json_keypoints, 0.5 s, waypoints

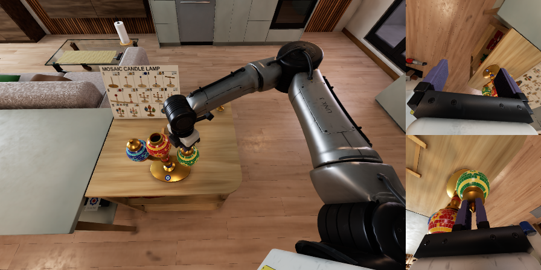R 453 -178 270, 0 0 -100, -100 -8 0, 13. L 420 310 445, 0 0 -100, 93 -36 0, 94. Base. Camera 212 -46 753, 40 -36 -84, -66 -75 0
{"right": {"points": [453.0, -178.5, 390.0, 469.0, -177.0, 270.0, 436.5, -179.7, 270.0]}, "left": {"points": [420.0, 310.3, 564.7, 473.3, 289.6, 444.8, 367.0, 330.8, 444.6]}, "base": [0.0, 0.0, 0.000]}

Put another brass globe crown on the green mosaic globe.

{"right": {"points": [453.0, -178.5, 385.6, 479.0, -176.3, 265.6, 426.5, -180.3, 265.7]}, "left": {"points": [419.8, 310.8, 565.2, 473.1, 289.6, 445.4, 367.0, 331.4, 445.0]}, "base": [0.4, 0.4, 0.000]}
